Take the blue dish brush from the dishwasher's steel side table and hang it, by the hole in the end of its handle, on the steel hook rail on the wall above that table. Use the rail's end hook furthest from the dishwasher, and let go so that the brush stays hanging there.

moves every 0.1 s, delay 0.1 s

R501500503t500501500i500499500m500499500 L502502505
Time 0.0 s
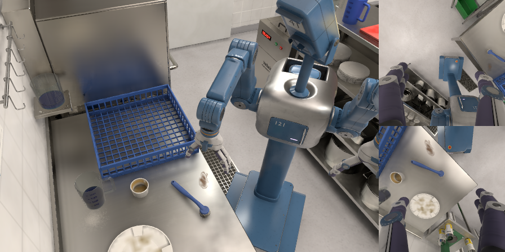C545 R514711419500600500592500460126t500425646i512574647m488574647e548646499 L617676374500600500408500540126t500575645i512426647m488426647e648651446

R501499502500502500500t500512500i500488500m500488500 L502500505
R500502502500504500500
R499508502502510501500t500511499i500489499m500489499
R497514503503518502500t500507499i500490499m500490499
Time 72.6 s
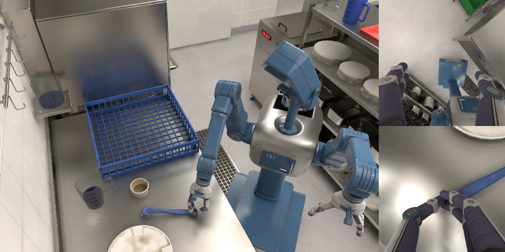C545 R506798421483592464409500542000t500496645i512504646m488504646e540700510 L617731374500600500408500540126t500575645i512426647m488426647e648707445

R506501500
hold
R501501501
hold
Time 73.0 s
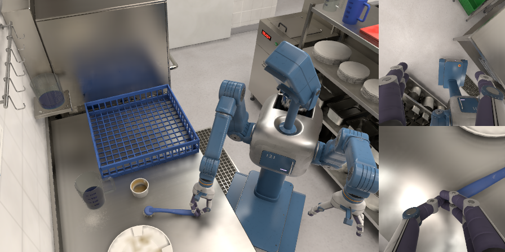C545 R508798420483592464409500542000t500496645i512504646m488504646e545699508 L617731374500600500408500540126t500575645i512426647m488426647e648707445

hold
hold
hold
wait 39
R500497501
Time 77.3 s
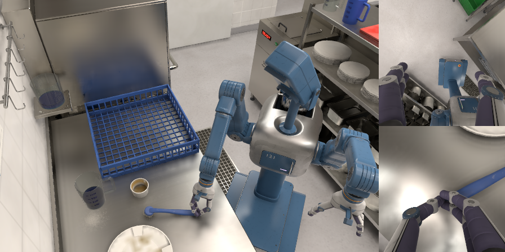C545 R509798420484592464409500542000t500496645i512504646m488504646e545699508 L617731374500600500408500540126t500575645i512426647m488426647e648707445

R500492501t500498500i500502500m500502500
R497486501500502499500t500486501i500513501m500513501
R493482501501505497500t500477501i500523500m500519500
R486481502503510494500t500475500i500522500m500522500
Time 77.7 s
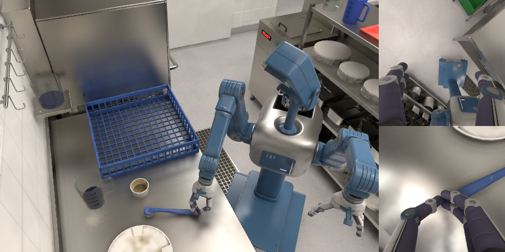C545 R508794420484592465410501544002t500490645i512509647m488509647e545699510 L617731374500600500408500540126t500575645i512426647m488426647e648707445

R479481503504515491500t500483500i500517500m500517500
R475484503504517490500
R474487503504518489500i500504500
R474490503504518489500
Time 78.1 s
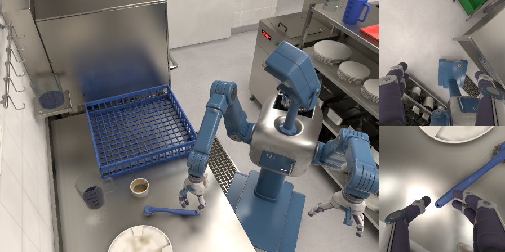C545 R499787421490596473423510563042t500469645i512529647m488528647e536701511 L617731374500600500408500540126t500575645i512426647m488426647e648707445

R474491503504518489500
R474493504505518489500
R474495504505518489500t500501500
R475497504504518490500
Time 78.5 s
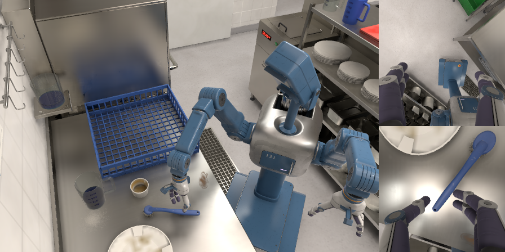C545 R487784421502598481446517582043t500469645i512530647m488529647e525707508 L617731374500600500408500540126t500575645i512426647m488426647e648707445

R474498504504518490500
R474499504505519489500
R475501505505519489500
R476504505504517489500
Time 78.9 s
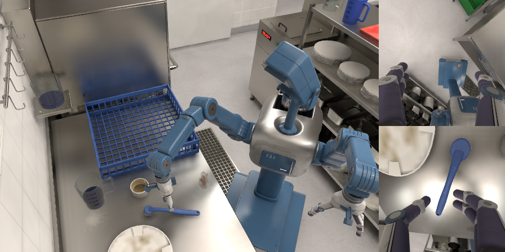C545 R476783422514598486474517595043t500469645i512530647m488529647e515715502 L617731374500600500408500540126t500575645i512426647m488426647e648707445

R478507505504516490500
R484510505503513493500
R490511505502509495500
R496508504
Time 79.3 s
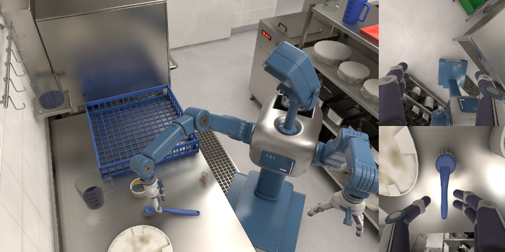C545 R467787423525596487497514599043t500469645i512530647m488529647e508725496 L617731374500600500408500540126t500575645i512426647m488426647e648707445

R499505504500502500500
R501502504
hold
R502500503
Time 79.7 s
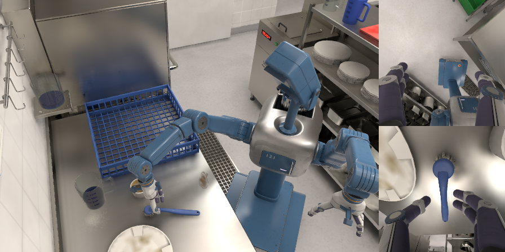C545 R466789423525596487499513599043t500469645i512530647m488529647e506727495 L617731374500600500408500540126t500575645i512426647m488426647e648707445

hold
hold
hold
R501504504500501500500t500505500i500495500m500495500
R499509504500501499500
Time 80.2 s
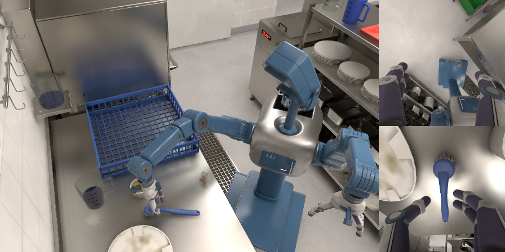C545 R466789423525596487499513599043t500469645i512530647m488529647e506727495 L617731374500600500408500540126t500575645i512426647m488426647e648707445

R499513504500501499500t500505500i500495500m500495500
R500513504t500505500i500495500m500495500
R501510504t500505500i500495500m500495500
R501505504t500505500i500495500m500495500
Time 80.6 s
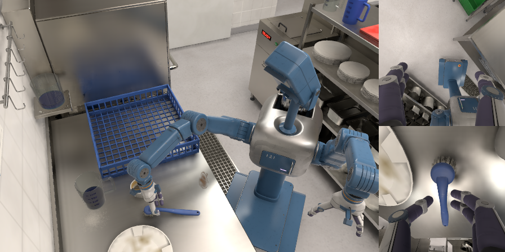C545 R465794423526596487500513599032t500475645i512524647m488524647e505729494 L617731374500600500408500540126t500575645i512426647m488426647e648707445

Rt500505500i500495500m500495500
Rt500505500i500495500m500495500
R502499503t500505500i500495500m500495500
Rt500505500i500495500m500495500
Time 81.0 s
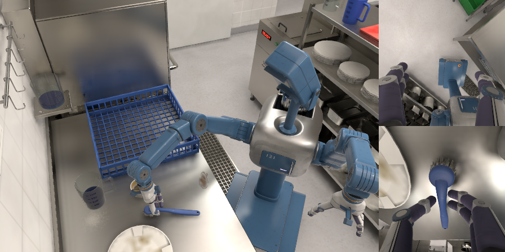C545 R465796423526596487500513599020t500481645i512519647m488518647e505730494 L617731374500600500408500540126t500575645i512426647m488426647e648707445

Rt500505500i500495500m500495500
Rt500500499i500499500m500494500
Rt500507497i500494498m500494498
Rt500515493i500488495m500489495
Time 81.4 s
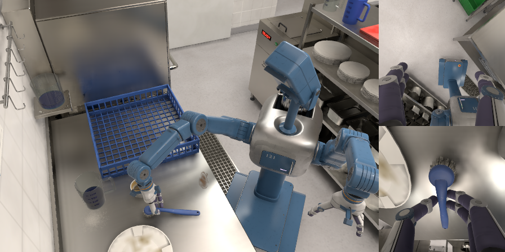C545 R465796423526596487500513599014t500484646i512516647m488515647e505730494 L617731374500600500408500540126t500575645i512426647m488426647e648707445

Rt500522490i500484493m500485493
Rt500521490
Rt500521490i500484493
Rm500485493
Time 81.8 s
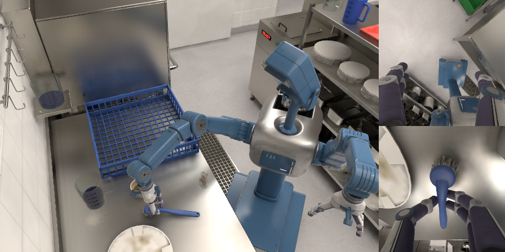C545 R465796423526596487500513599011t500486645i512514646m488513646e505730494 L617731374500600500408500540126t500575645i512426647m488426647e648707445

hold
R502497504 L502500504
R502494504e499512481 L502496504e490511478
R502489504e498507481 L502492504e491505479
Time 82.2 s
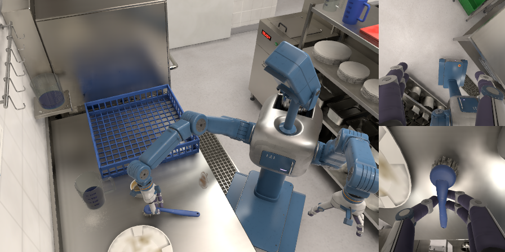C545 R465795423526596487500513599010t500486645i512514646m488513646e505730494 L617730374500600500408500540126t500575645i512426647m488426647e648707445

R502486504e498504480 L502488505e491501479
R502483504e498501480 L502485505e490499478
R502479504500501500500e498499480 L502482504e490498477
R501476504e499498480 L502478504e489499475
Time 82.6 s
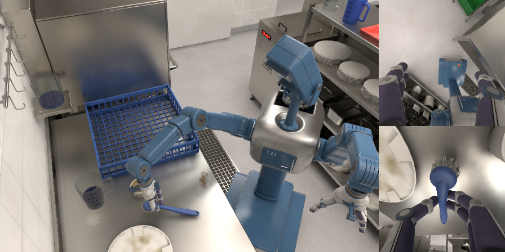C545 R465788423526596487500513599010t500486645i512513646m488514646e505723494 L617724374500600500408500540126t500575645i512426647m488426647e648701445

R502473504e499498479 L502475504e487501472
R502474504e499497479 L502477504e488500473
R502478504e499498479 L502481505e490497477
R502479504e498499479 L502482505e490498477
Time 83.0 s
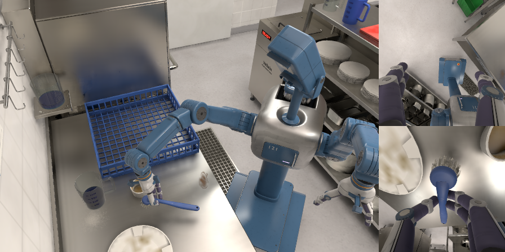C545 R465778423526596487501514599010t500486645i512513646m488514646e505714495 L617713374500600500408500540126t500575645i512426647m488426647e647692444

R502477504e498499478 L502480505e489498476
R502478504e498499478 L503481505e489498476
R502480504e498499478 L503483505e490496478
R502479505e498499478 L503483505e490497477
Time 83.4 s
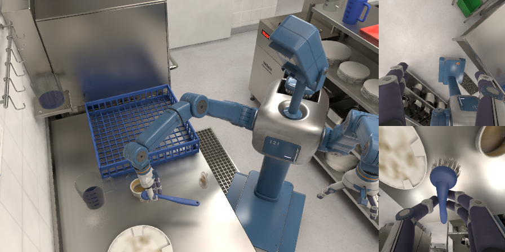C545 R465768423526596487501513599010t500486645i512513646m488514646e505704495 L617703374500600500408500540126t500575645i512426647m488426647e647683444

R502477505e498499478 L502480505e489499475
R502478504e498499478 L502481505e489498476
R502479504e498499477 L502482505e489498476
R502479504e498500477 L503482505e489497477
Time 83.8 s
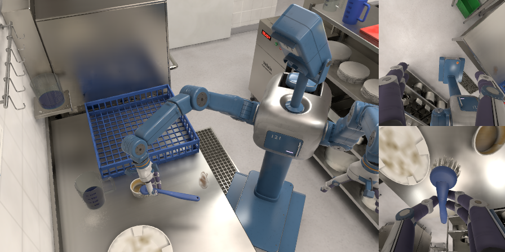C545 R465759423526596487501513599010t500486645i512513646m488514646e505695495 L617694374500600500408500540126t500575645i512426647m488426647e647674444

R502478505e498500477 L503482506e489498476
R502479505e498501477 L502482506e489499475
R502479505e498501477 L502482505e488500474
R501479504e498500477 L502483505e489499475
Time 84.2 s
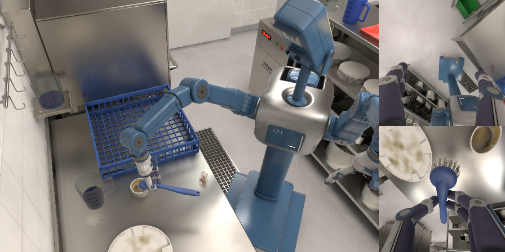C545 R465750423526596487500513599010t500486645i512513646m488514646e505685495 L617685374500600500408500540126t500575645i512426647m488426647e648664444

R501478504e498500477 L503482505e489498475
R502478505e498500476 L503481506e488499474
R502478505e499500477 L503480506e488500473
R502478505e498500476 L502481505e488500473
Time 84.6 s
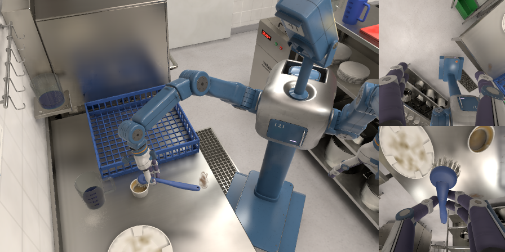C545 R465740423526596487500513599010t500486645i512513646m488514646e505676495 L617675374500600500408500540126t500575645i512426647m488426647e648655445

R502478505e498500476 L502482505e488500473
R502479504e498501476 L503483505e489499475
R502479505t500519491i500486494m500484493e498501475 L503483506e489499475
R502478505e498501475 L503481506e488500473
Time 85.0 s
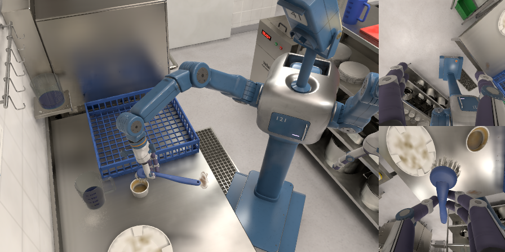C545 R465731422526596487500513599010t500486645i512513646m488514646e505667496 L617666374500600500408500540126t500575645i512426647m488426647e648645445

R502477505e498501475 L503481506e487500473
R502478505e498501475 L502482506e488500473
R502480505e498502475 L502483506e488500473
R501481505e498502475 L503485505e489498475
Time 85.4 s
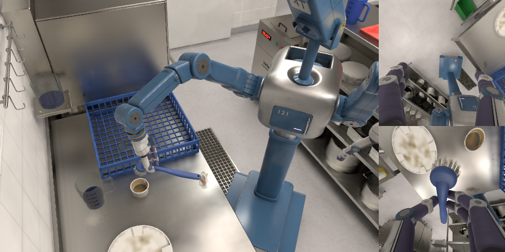C545 R465722423526596487500513599010t500486645i512513646m488514646e505657496 L617657374500600500408500540126t500575645i512426647m488426647e648636445

R501485505e497503475 L503488505e490496478
R502489505e498509474 L503492506e489503476
R502492505e498515474 L502495506e488512473
L502499505
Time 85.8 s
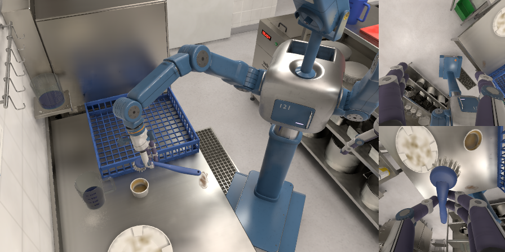C545 R465716423526596487500514599010t500486645i512513646m488514646e505649496 L617651374500600500408500540126t500575645i512426647m488426647e649626447

hold
hold
hold
R502498506
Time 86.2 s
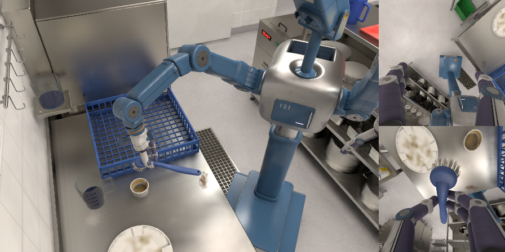C545 R465716422526596487500513599010t500486645i512513646m488514646e505649496 L617651374500600500408500540126t500575645i512426647m488426647e649626447

R502497506
R501495507500499501500
R499492508500497502500
R495488513499490504500
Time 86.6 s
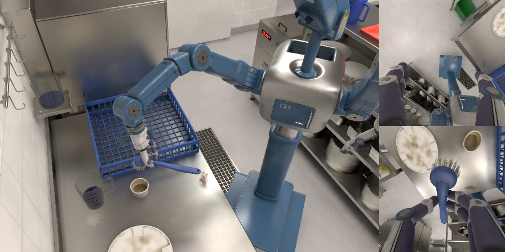C545 R464715423525596487498514599010t500486645i512513646m488514646e505648496 L617651374500600500408500540126t500575645i512426647m488426647e649626447

R491487518498482507500
R487488524498475510500
R484487529498468512500
R483489530499465512500
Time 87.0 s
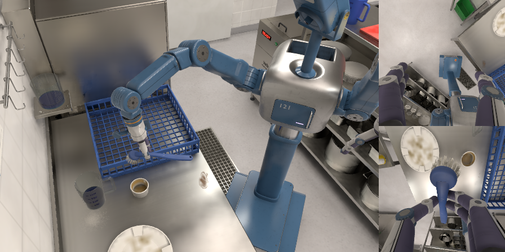C545 R459710430517598491465515593010t500486645i512513646m488514646e505646500 L617651374500600500408500540126t500575645i512426647m488426647e649626447

R483490529500465512500
R483491527502464512500
R483490526503462511500
R484490526504462510500
